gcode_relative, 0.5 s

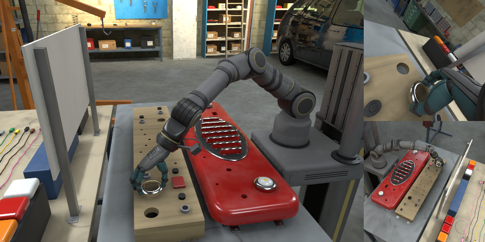R 608 264 926, 0 0 -100, 96 26 0, 51, tips 13 9 104, 18 72 105, 3 72 105. Base. Camera 623 846 1374, -15 -90 -41, -99 16 0

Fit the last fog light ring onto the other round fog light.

G91 G1 X-59.6 Y-76.0 Z29.7 A0.0 B0.0 C0.0 S36.2
